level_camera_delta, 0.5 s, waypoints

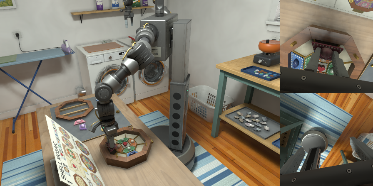R -113 307 2004, 0 100 0, 37 0 93, 110. L -177 685 796, 0 100 1, -47 -1 88, 29. Base. Camera 763, -2 46 89, 100 5 0

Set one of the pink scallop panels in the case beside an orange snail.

R500500500 L497531498500500500471 B500500500
